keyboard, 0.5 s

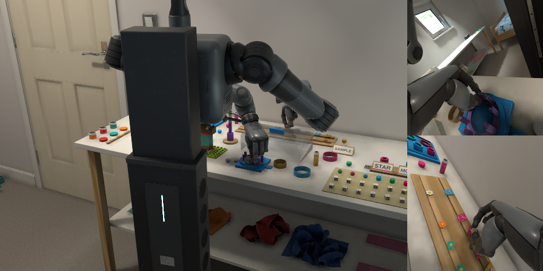R 343 690 1777, -1 100 1, -6 -1 100, 2, tips 16 32 108, 25 56 110, 6 45 63, -14 43 56. L 165 685 1438, 5 98 -21, -34 22 91, 0, tips 17 -36 124, 24 -55 125, 6 -45 63, -14 -43 56. Base. Camera 725, -1 38 93, 100 3 0

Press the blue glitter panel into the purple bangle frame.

R> a1 f8 k1 x2
